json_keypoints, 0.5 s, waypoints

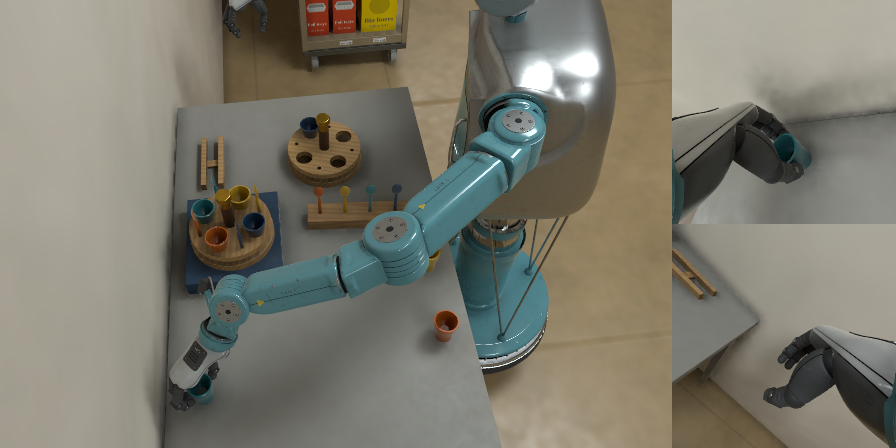R 673 -255 137, -1 0 -100, 95 32 -1, 44, tips 15 17 125, 21 76 126, 5 76 125. L 596 640 47, 0 0 -100, -59 -81 0, 43, tips 15 -18 125, 21 -76 126, 4 -77 125. Base. Camera 273 1056 1170, 9 -58 -81, -99 -12 -2
{"right": {"points": [673.8, -255.2, 257.5, 642.7, -265.5, 137.6, 703.6, -245.3, 137.3], "thumb": [15.1, 16.8, 124.8], "index": [21.3, 75.9, 125.6], "middle": [4.6, 76.2, 125.3]}, "left": {"points": [595.3, 639.7, 167.0, 577.1, 614.4, 46.9, 614.2, 665.2, 47.1], "thumb": [15.0, -18.5, 124.5], "index": [21.2, -76.0, 125.6], "middle": [4.2, -76.7, 125.2]}, "base": [0.0, 0.0, 0.000]}

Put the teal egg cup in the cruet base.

{"right": {"points": [673.8, -255.2, 257.5, 642.5, -265.6, 137.7, 703.8, -245.2, 137.3], "thumb": [15.2, 16.9, 124.8], "index": [21.3, 76.0, 125.6], "middle": [4.7, 76.1, 125.9]}, "left": {"points": [582.7, 599.6, 200.6, 569.6, 582.4, 80.5, 596.4, 617.3, 80.6], "thumb": [15.4, -27.7, 123.4], "index": [21.2, -69.9, 124.4], "middle": [4.2, -71.7, 124.3]}, "base": [-0.1, 0.1, 0.000]}
